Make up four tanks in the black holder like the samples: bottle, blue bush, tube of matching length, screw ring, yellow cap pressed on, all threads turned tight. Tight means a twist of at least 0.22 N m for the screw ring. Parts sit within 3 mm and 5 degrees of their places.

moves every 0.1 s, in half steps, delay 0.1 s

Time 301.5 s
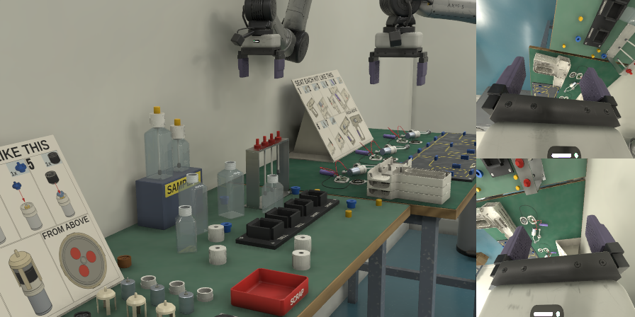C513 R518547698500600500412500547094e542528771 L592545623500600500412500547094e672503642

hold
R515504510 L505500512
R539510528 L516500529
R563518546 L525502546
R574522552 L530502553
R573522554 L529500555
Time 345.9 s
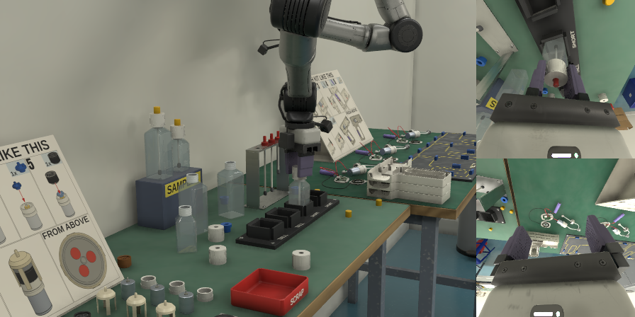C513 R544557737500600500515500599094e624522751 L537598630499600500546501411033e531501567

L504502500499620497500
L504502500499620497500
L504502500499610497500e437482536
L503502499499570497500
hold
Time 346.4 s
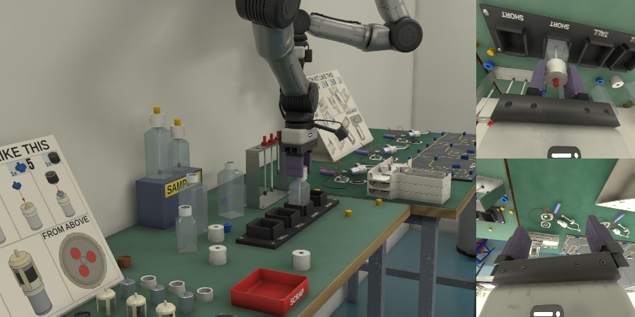C513 R544557737500600500515500599094e624522751 L537599631499600500450500413033e516497574

hold
hold
L500500500500500500500
hold
hold
hold
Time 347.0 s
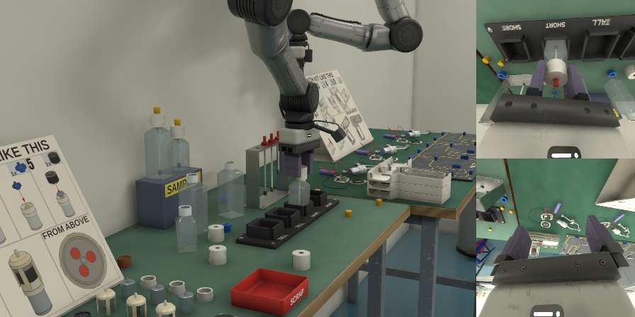C513 R544557737500600500515500599094e624522751 L537599631499600501433500426033e514496576

L503500499498496499510
L503500499498486499500
L503500499501446498500
L504502500501404498500
L504502500500384500500
L499500502500382500500
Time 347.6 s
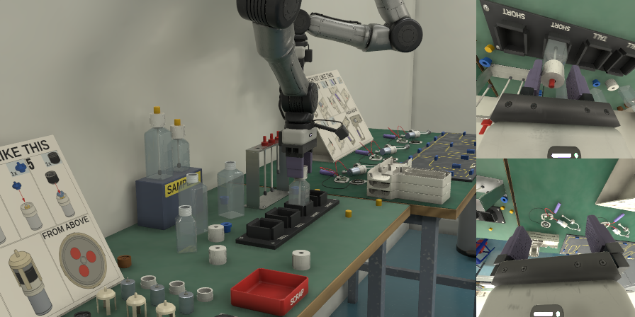C513 R544557737500600500515500599094e624522751 L538599630500600500466500406043e520498572

L498500499500380500500
L498500499500380500500
L500500500500380500500
L500500500499382502500e550514489
L500500500499382502500
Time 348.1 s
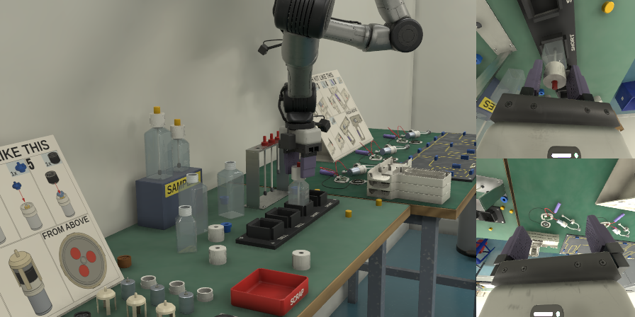C513 R544557737500600500515500599094e624522751 L538599631500600500561500421043e536502566

L500500500500382500500
L500500500500382500500
L500500500500382500500
L500500500500382500500
L500500500500382500500
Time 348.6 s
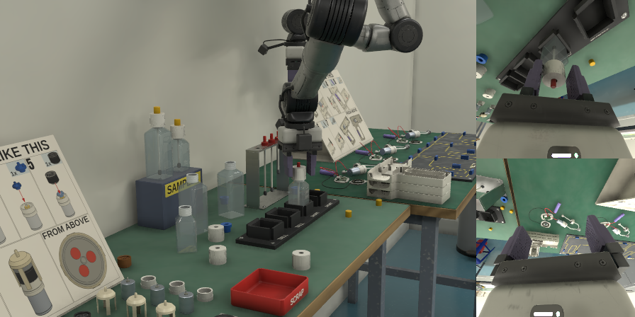C513 R544557737500600500515500599094e624522751 L538599630500600500596500529043e550506564

L500500500500380500500e557514509
L500502500499380502500
L499502502499382502500
L502500501500382500500
L502498501500382500500e566514525
